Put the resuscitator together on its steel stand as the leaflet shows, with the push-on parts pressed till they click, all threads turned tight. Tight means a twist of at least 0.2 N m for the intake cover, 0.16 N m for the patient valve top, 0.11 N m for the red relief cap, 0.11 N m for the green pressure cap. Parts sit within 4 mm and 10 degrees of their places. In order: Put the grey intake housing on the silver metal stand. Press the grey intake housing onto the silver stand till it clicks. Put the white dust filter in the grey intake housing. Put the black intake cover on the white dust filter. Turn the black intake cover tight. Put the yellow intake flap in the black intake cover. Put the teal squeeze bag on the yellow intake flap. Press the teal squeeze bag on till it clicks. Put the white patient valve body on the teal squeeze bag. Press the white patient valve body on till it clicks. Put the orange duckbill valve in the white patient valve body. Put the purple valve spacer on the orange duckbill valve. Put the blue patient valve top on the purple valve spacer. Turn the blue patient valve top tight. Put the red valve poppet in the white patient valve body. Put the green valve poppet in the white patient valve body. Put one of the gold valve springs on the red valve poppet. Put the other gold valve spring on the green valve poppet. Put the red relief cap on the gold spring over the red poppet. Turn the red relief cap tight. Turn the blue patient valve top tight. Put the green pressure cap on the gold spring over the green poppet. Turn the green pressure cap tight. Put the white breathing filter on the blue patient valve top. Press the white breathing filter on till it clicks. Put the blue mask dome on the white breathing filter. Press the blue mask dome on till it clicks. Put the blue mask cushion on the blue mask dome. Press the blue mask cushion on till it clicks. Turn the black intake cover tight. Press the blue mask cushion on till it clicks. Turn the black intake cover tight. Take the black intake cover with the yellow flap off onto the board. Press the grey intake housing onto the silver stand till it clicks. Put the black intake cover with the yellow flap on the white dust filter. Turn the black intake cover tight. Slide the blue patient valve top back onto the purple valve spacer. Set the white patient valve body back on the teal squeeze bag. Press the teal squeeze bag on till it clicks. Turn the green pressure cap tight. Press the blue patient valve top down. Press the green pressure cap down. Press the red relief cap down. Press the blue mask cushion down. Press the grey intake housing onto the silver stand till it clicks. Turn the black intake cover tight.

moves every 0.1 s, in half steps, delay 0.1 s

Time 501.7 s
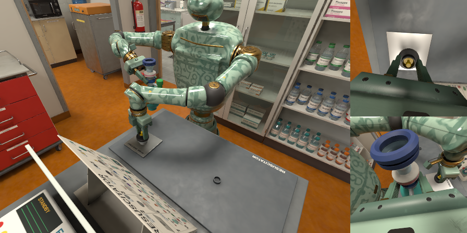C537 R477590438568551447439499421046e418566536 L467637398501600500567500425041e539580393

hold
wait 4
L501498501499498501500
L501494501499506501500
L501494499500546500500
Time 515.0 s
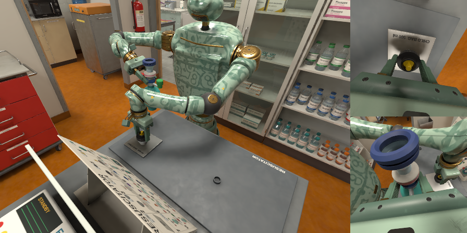C537 R477590438568551447439499421046e418566536 L467639397500600500414500551057e539593398

L500504500500392500500
L500504500500390500500e501498499
L500504500500390500500
L500504500499392501500
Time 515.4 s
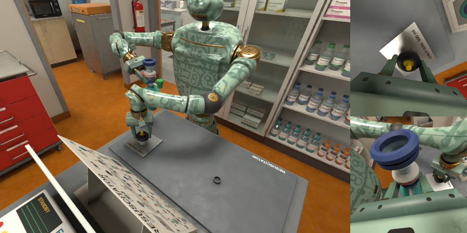C537 R477590438568551447439499421046e418566536 L467639397500600500403500476057e540592397

L500504500499392501500
L500504500500392500500
L500504500500392500500
L500504500499392501500
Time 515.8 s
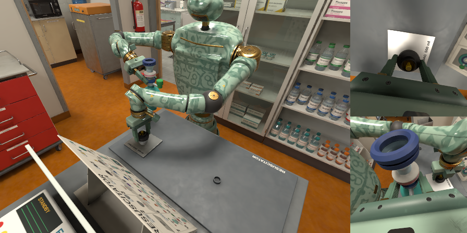C537 R477590438568551447439499421046e418566536 L467639398500600500446500416057e540589396

L500504500499392501500
L500504500500392500500
L500504500500392500500
L500504500499390501500
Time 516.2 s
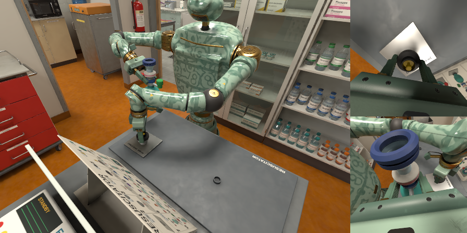C537 R477590438568551447439499421046e418566536 L467639398500600500520500402057e540587395

L500504500499392501500
L500504500500392500500
L500504500500394500500
L500504500499412499500
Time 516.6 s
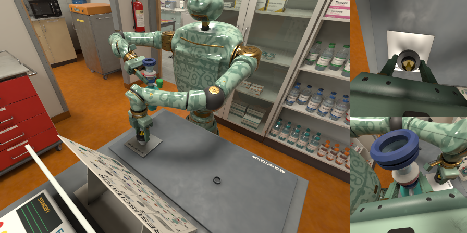C537 R477590438568551447439499421046e418566536 L467639398500600500582500443057e540584394

L500504500500432500500
L500506500499444501500
L503504500499454501500
L501504499500472500500
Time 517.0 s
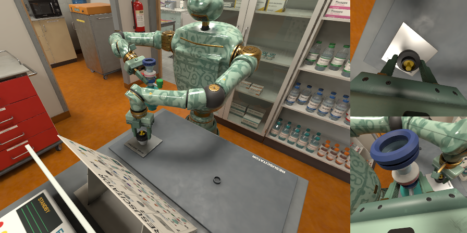C537 R477590438568551447439499421046e418566536 L467639398500600500598500482057e540582393

hold
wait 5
L501502501
L501500501
L500496500
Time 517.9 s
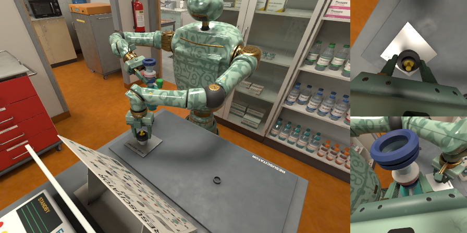C537 R477590438568551447439499421046e418566536 L467639398500600500599500487057e540582393

L501492499
L501486501
L501486501
L501490501
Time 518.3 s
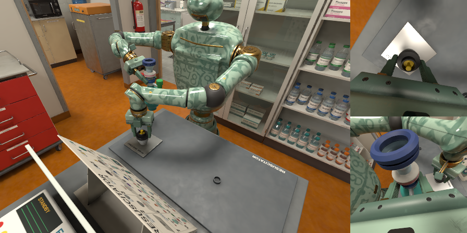C537 R477590438568551447439499421046e418566536 L467637397500600500599500487057e540580393

hold
hold
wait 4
L500484500500504500500
L504468499500508500500
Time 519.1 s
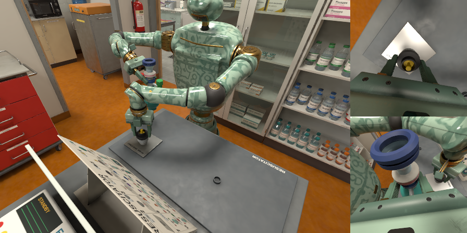C537 R477590438568551447439499421046e418566536 L467636397500600500599500486057e540580393

L514464495500520500500
L526472489500532500500
L532488484500540500500
L537502481500540500500
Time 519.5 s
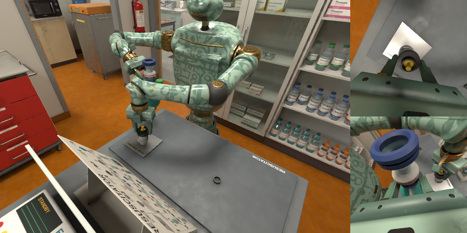C537 R477590438568551447439499421046e418566536 L471630396500600500595500470057e544578389

L539510483500540500500
L540512481500538500500
L540512481500540500500
L540514481500540497500
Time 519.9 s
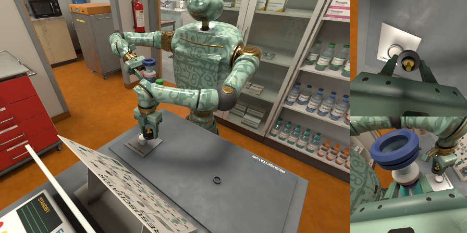C537 R477590438568551447439500421046e418566536 L478632392499600500583501444057e552581385

L539512483500540497500
L539512483500538500500
L539512483500538500500
L540512481500540500500e538524491
